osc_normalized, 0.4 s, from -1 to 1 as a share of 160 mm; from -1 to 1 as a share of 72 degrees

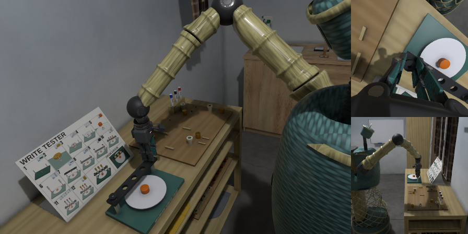R 698 22 128, 0 1 -100, -30 95 1, 25. Base. Camera 105 595 794, 51 -68 -53, -84 -52 -13

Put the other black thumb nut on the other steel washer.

[-0.005, 0.006, -0.008, 0.001, 0.001, -0.635, 0.64, 0.000, 0.000, 0.000]
